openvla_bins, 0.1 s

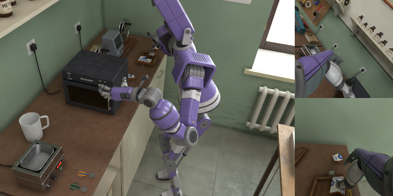R 59 -392 2270, -36 52 78, 63 -48 61, 38, tips 15 11 124, 15 83 125, 6 44 74, -10 40 66. L -159 -69 1311, -41 -45 79, 90 -33 29, 96, tips 15 12 123, 21 -106 124, 4 -106 125, -13 -107 122. Base. Camera 1205, 4 -77 -63

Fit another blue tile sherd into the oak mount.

132 122 137 133 135 140 99 128 128 128 128 128 128 128 128 128 128 128 128 128 128 128 128 128 128 255 128 128 128 128 128 128 128 128 128 128 128 128 128 128 128
